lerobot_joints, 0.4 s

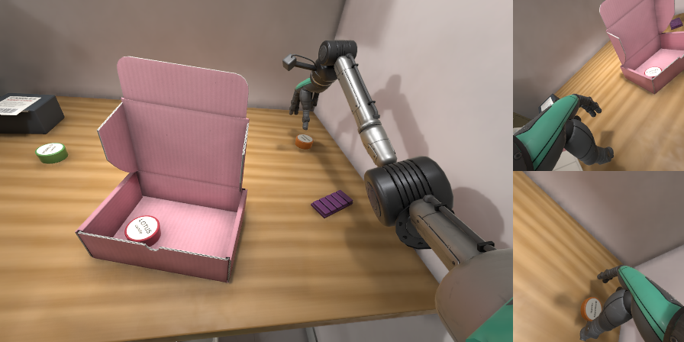R joints 81 35 -16 55 27 -85 5, 708 -460 102, -7 -2 -100, 96 -27 -6, 95, tips 15 -8 124, 24 103 125, 6 102 125, -10 40 66, -21 39 60. L joints 59 62 -21 104 91 -80 -12, 547 271 132, 0 -13 -99, -74 67 -9, 67, tips 15 -6 124, 24 -88 125, 7 -88 125, -10 -40 66, -21 -39 60. Torso joints 141. Base. Head -26 25. Camera 200 -40 388, 68 -39 -62, -42 -90 12
{"right_j1.pos": 81.2, "right_j2.pos": 34.5, "right_j3.pos": -16.3, "right_j4.pos": 54.8, "right_j5.pos": 27.5, "right_j6.pos": -84.6, "right_j7.pos": 4.8, "right_grip.pos": 99, "right_thumb_x.pos": 14.7, "right_thumb_y.pos": -7.6, "right_thumb_z.pos": 124.3, "right_index_x.pos": 23.8, "right_index_y.pos": 102.6, "right_index_z.pos": 125.4, "right_middle_x.pos": 6.2, "right_middle_y.pos": 102.5, "right_middle_z.pos": 125.1, "right_ring_x.pos": -9.8, "right_ring_y.pos": 40.0, "right_ring_z.pos": 66.0, "right_little_x.pos": -21.5, "right_little_y.pos": 38.8, "right_little_z.pos": 59.7, "left_j1.pos": 59.1, "left_j2.pos": 62.4, "left_j3.pos": -20.7, "left_j4.pos": 103.9, "left_j5.pos": 91.1, "left_j6.pos": -79.7, "left_j7.pos": -12.5, "left_grip.pos": 70, "left_thumb_x.pos": 15.1, "left_thumb_y.pos": -5.7, "left_thumb_z.pos": 124.1, "left_index_x.pos": 23.8, "left_index_y.pos": -87.6, "left_index_z.pos": 125.3, "left_middle_x.pos": 6.6, "left_middle_y.pos": -88.2, "left_middle_z.pos": 125.4, "left_ring_x.pos": -10.0, "left_ring_y.pos": -40.2, "left_ring_z.pos": 66.2, "left_little_x.pos": -21.2, "left_little_y.pos": -39.0, "left_little_z.pos": 59.6, "t1.pos": 141.0, "forward.pos": 0.0, "left.pos": 0.0, "turn_left.pos": 0.0, "pan.pos": -25.8, "tilt.pos": 24.9}

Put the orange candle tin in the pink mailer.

{"right_j1.pos": 81.4, "right_j2.pos": 34.9, "right_j3.pos": -17.6, "right_j4.pos": 46.0, "right_j5.pos": 24.5, "right_j6.pos": -78.5, "right_j7.pos": 3.4, "right_grip.pos": 100, "right_thumb_x.pos": 14.6, "right_thumb_y.pos": -8.2, "right_thumb_z.pos": 123.9, "right_index_x.pos": 23.7, "right_index_y.pos": 102.8, "right_index_z.pos": 125.5, "right_middle_x.pos": 6.2, "right_middle_y.pos": 102.8, "right_middle_z.pos": 124.9, "right_ring_x.pos": -9.8, "right_ring_y.pos": 40.2, "right_ring_z.pos": 66.7, "right_little_x.pos": -21.3, "right_little_y.pos": 38.8, "right_little_z.pos": 60.0, "left_j1.pos": 70.1, "left_j2.pos": 54.9, "left_j3.pos": -25.4, "left_j4.pos": 83.3, "left_j5.pos": 83.1, "left_j6.pos": -81.7, "left_j7.pos": -18.8, "left_grip.pos": 70, "left_thumb_x.pos": 15.1, "left_thumb_y.pos": -5.6, "left_thumb_z.pos": 124.1, "left_index_x.pos": 23.8, "left_index_y.pos": -88.1, "left_index_z.pos": 125.3, "left_middle_x.pos": 6.6, "left_middle_y.pos": -88.1, "left_middle_z.pos": 125.4, "left_ring_x.pos": -10.0, "left_ring_y.pos": -39.8, "left_ring_z.pos": 66.0, "left_little_x.pos": -20.9, "left_little_y.pos": -38.9, "left_little_z.pos": 59.5, "t1.pos": 140.9, "forward.pos": 0.0, "left.pos": 0.0, "turn_left.pos": 0.0, "pan.pos": -25.8, "tilt.pos": 24.9}
